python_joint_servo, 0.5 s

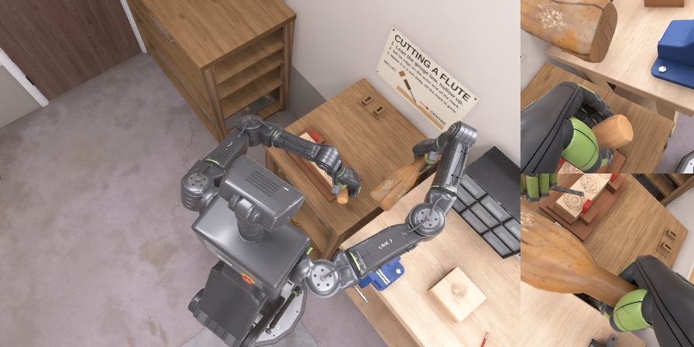R joints 100 31 -96 42 110 -92 -62, 593 -308 1092, -16 -37 -91, 24 88 -40, 0, tips 15 46 121, 22 48 125, 5 42 122, -12 47 122, -27 46 108. L joints 72 9 -76 101 63 -74 40, 388 -132 1007, -21 -1 -98, -61 78 12, 31, tips 0 -22 122, 21 -66 124, 4 -69 125, -12 -70 122, -27 -66 109. Torso joints 478. Base. Camera -173 -203 2278, 33 26 -91, 59 -81 -2
right.servo_j([1.748, 0.538, -1.683, 0.730, 1.916, -1.606, -1.074])
right.gripper.move(0.000)
right.move_thumb(0.015, 0.046, 0.121)
right.move_index(0.022, 0.048, 0.125)
right.move_middle(0.005, 0.042, 0.122)
right.move_ring(-0.012, 0.047, 0.122)
right.move_little(-0.027, 0.046, 0.108)
left.servo_j([1.263, 0.155, -1.329, 1.765, 1.101, -1.292, 0.699])
left.gripper.move(0.031)
left.move_thumb(0.000, -0.022, 0.122)
left.move_index(0.021, -0.066, 0.124)
left.move_middle(0.004, -0.069, 0.125)
left.move_ring(-0.012, -0.070, 0.122)
left.move_little(-0.027, -0.066, 0.109)
torso.move(0.478)
base.move(0.000, 0.000, 0.000)

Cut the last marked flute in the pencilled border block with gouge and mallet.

right.servo_j([1.747, 0.523, -1.681, 0.697, 1.926, -1.631, -1.085])
right.move_thumb(0.022, 0.080, 0.100)
right.move_index(0.017, 0.014, 0.101)
right.move_middle(0.005, 0.037, 0.117)
right.move_ring(-0.012, 0.047, 0.121)
right.move_little(-0.026, 0.046, 0.108)
left.servo_j([1.263, 0.094, -1.398, 1.683, 1.173, -1.239, 0.323])
left.gripper.move(0.016)
left.move_thumb(0.010, -0.058, 0.111)
left.move_index(0.020, -0.051, 0.119)
left.move_middle(0.004, -0.056, 0.120)
left.move_ring(-0.012, -0.064, 0.120)
left.move_little(-0.027, -0.065, 0.109)
